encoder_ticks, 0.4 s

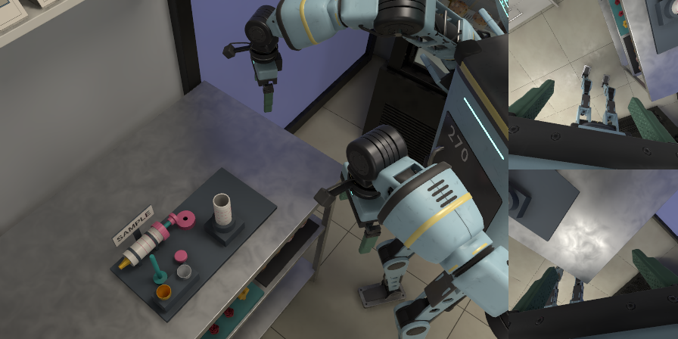R joints 141 -14 146 87 -142 -62 -37, 491 -341 292, 0 0 -100, 0 -100 0, 110. L joints 124 32 -93 98 -66 98 -113, 411 134 389, 0 0 -100, 0 -100 0, 110. Torso joints 519. Base. Camera 684 554 1182, -11 -58 -80, -98 19 -1
3655,1887,3708,3041,430,1338,1629,110,3453,2410,992,3164,1299,3163,767,110,519,0,0,2048

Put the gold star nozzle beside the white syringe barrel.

3653,1887,3708,3039,430,1337,1629,110,3453,2409,992,3163,1298,3162,767,110,519,68,60,1892
